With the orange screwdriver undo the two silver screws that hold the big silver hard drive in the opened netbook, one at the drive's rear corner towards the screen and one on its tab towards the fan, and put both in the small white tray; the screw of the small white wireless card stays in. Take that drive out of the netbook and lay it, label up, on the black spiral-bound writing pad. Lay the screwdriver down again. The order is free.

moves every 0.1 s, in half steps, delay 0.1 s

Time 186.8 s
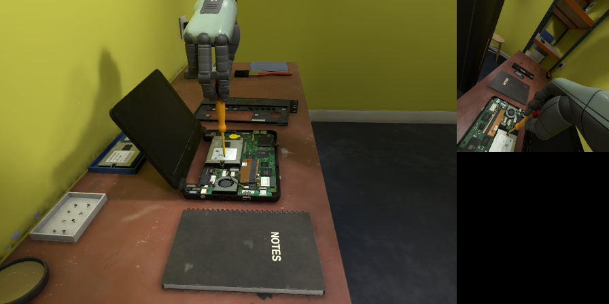C529 R495548392497600494469493405004t521545648i532566649m508569649r486552567e562478370

R501502498500558500500
R501502498500558500500
R501502498501558502500
R501500498501558502500
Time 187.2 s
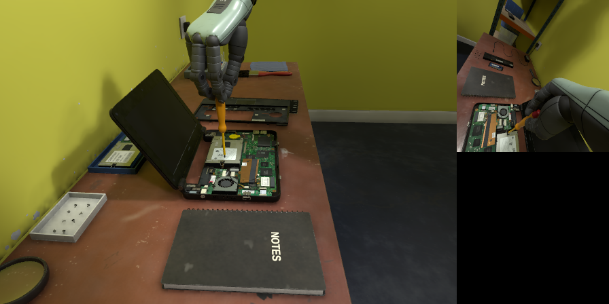C529 R495548391495600496430494428004t521545648i532566649m508569649r486552567e575487360

R503500497501558502500
R501500496501558502500
R499502496502556501500
R499502498502558499500
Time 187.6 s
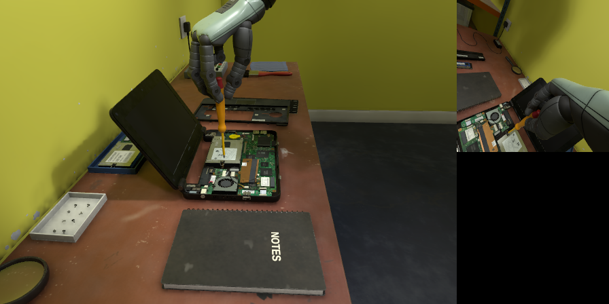C529 R495548391493600499406493466004t521545648i532566649m508569649r486552567e587493349

R501502498500558500500
R499500496502556501500
R499500496502554501500
R499502496502552499500
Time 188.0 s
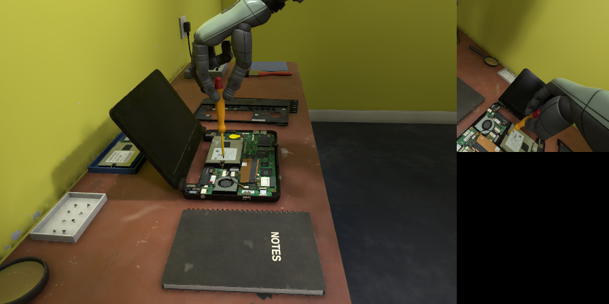C529 R495548390493600502401493509004t521545648i532566649m508569649r486552567e595496339

R499502498502550499500
R498500499502548499500
R498502499502548499500
R498502499502548499500
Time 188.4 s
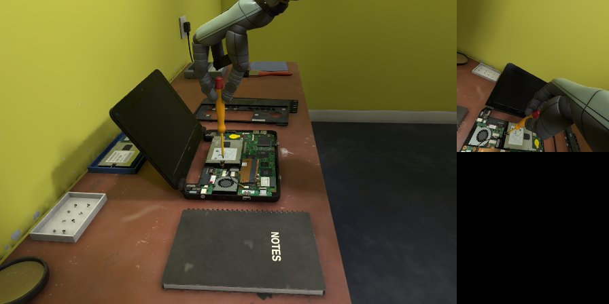C529 R495548390495600505411493545004t521545648i532566649m508569649r486552567e600497333

R498500499500548500500
R498500499500550500500
R498500499502552499500
R498500499502552499500
